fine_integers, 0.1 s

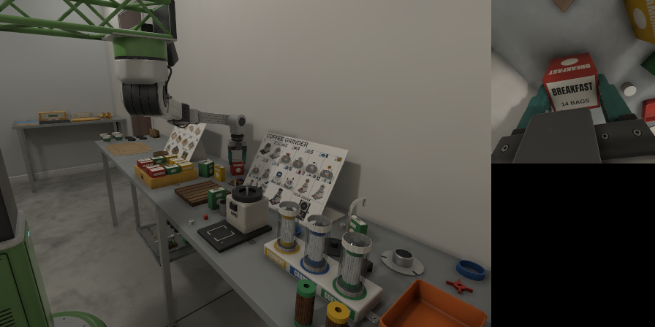R 878 289 67, -1 0 -100, -92 39 0, 66. Base. Camera 75 -808 483, 59 75 -30, 79 -62 1
87794,28900,6746,17251,-26178,-25,6583,0,0,0

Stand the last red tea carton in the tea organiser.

87792,28899,6752,17269,-26179,-11,6301,-4,19,0
